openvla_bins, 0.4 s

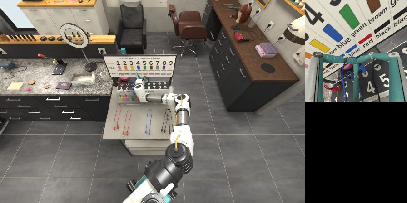R -129 -244 1291, -9 -54 84, 38 76 53, 0, tips 0 0 166, 6 5 166, -6 4 166. Base. Head -42 57. Camera 2044, 0 -53 -85

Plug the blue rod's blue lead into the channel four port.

119 129 144 129 128 129 0 128 124 132 133 131 133 122 131 132 128 128 128 128 128
